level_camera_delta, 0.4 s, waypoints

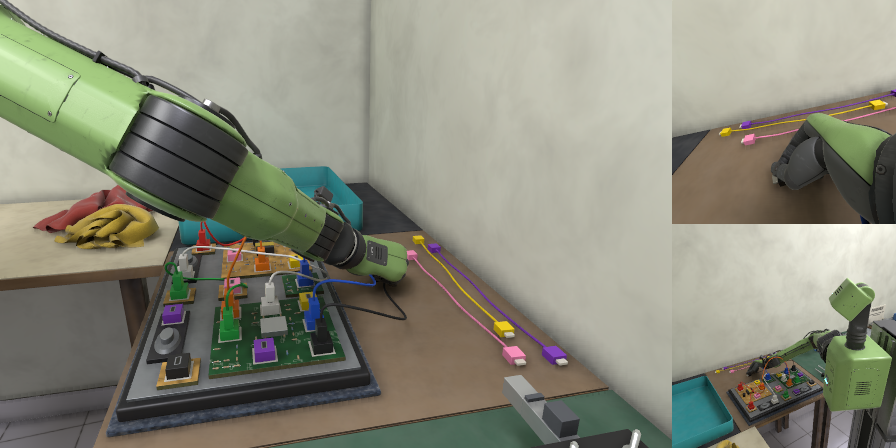R 81 344 745, 4 69 72, 100 3 -9, 0, tips 23 42 122, 17 52 123, 6 44 65, -10 41 57. Base. Camera 359, 0 32 95, 100 1 0

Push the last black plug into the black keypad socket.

R499488499499496502501t492491501i499507500m500500504r500499504 B500500500
